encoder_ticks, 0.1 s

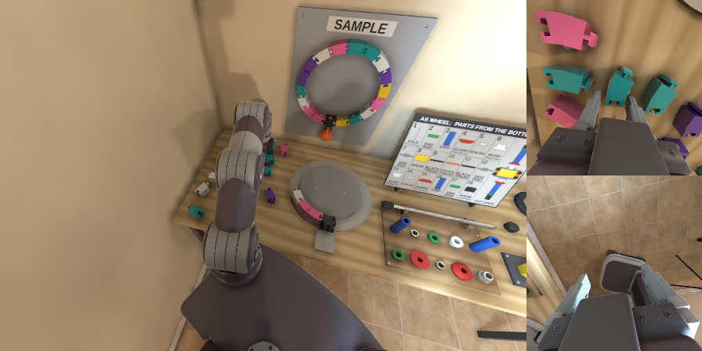R joints 55 11 23 134 1 11 8, 197 -382 836, 0 0 -100, -90 -43 0, 94. L joints 33 58 16 60 0 44 -95, 495 466 753, 1 0 -100, -88 -47 -1, 47. Torso joints 629. Base. Head 40 54. Camera -2 47 1496, 45 38 -81, 64 -77 0
2675,2179,2314,3575,2063,2171,2143,94,2419,2711,2234,2736,2052,2554,967,47,629,0,0,2048,2503,2663

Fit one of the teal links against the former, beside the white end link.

2675,2179,2314,3575,2063,2171,2143,94,2420,2713,2233,2733,2051,2557,966,7,629,0,0,2048,2501,2662
